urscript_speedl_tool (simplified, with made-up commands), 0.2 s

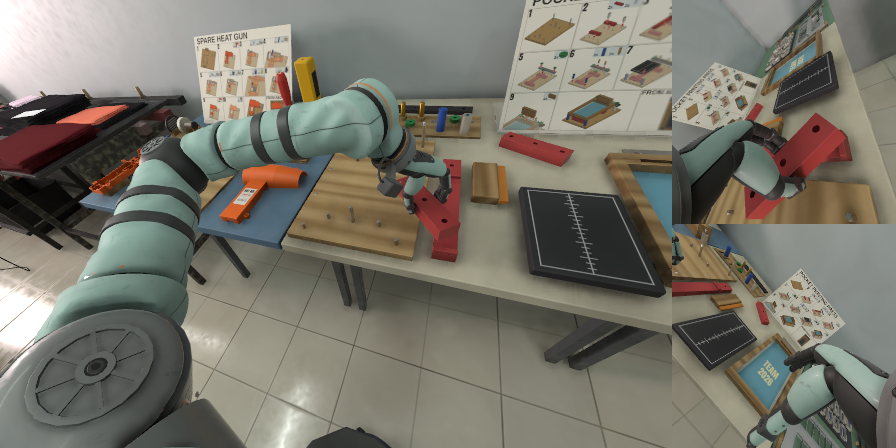R 460 166 89, 0 100 0, 26 0 96, 81, tips 13 -10 103, 18 89 104, 3 90 105. L 104 319 325, 1 100 0, -95 1 -33, 31, tips 13 -17 104, 20 -61 106, 6 -61 106. Base. Head 36 35. Camera 1251, -11 72 68, 99 16 0

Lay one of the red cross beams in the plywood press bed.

right: speedl(in_tool([0.000, 0.000, 0.000, 0.00, 0.00, 0.00]), a=5)
right: rq_move(0)
right: set_thumb([0.000, 0.000, 0.000])
right: set_index([0.000, 0.000, 0.000])
right: set_middle([0.000, 0.000, 0.000])
left: speedl(in_tool([-0.062, 0.082, -0.021, 0.01, 0.05, -0.71]), a=5)
left: rq_move(203)
left: set_thumb([0.000, 0.000, 0.000])
left: set_index([0.000, 0.000, 0.000])
left: set_middle([0.000, 0.000, 0.000])
set_base([0.000, 0.000, 0.00])
set_head([0.00, 0.00])
